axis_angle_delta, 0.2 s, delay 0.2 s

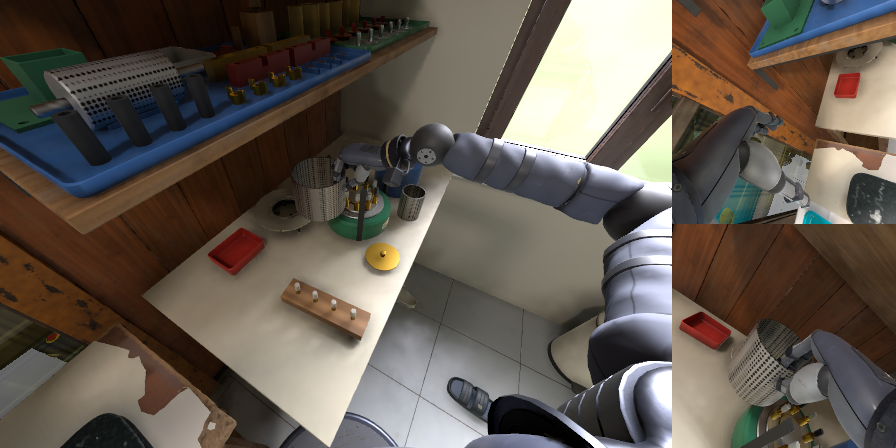R 588 -145 239, 27 26 -93, 66 65 37, 0, tips 15 40 124, 24 52 125, 7 54 125, -10 43 56, -22 42 51. L 300 400 431, 0 0 -100, -100 0 0, 96, tips 15 12 123, 21 -106 124, 4 -106 125, -13 -107 122, -28 -104 102. Base. Head -13 46. Camera 129 -18 591, 68 -16 -72, -23 -97 0

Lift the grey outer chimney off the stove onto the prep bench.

right position: -4.0 2.3 -8.6; rotation: 0.02 -0.01 1.00 11.8; thumb: 0.3 2.0 -0.9; index: -0.3 -1.0 -0.5; middle: -0.1 -0.9 -0.5; ring: 0.0 0.0 0.0; little: 0.0 0.0 0.0
left position: 0.0 0.0 0.0
head: 0.1 0.0
